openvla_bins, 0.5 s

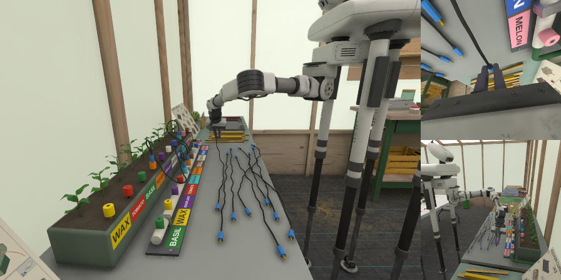R 45 -26 1247, 12 72 68, -98 -4 21, 13. Base. Camera 413, -2 -96 -28

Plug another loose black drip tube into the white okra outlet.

112 109 86 71 160 157 1 128 128 128
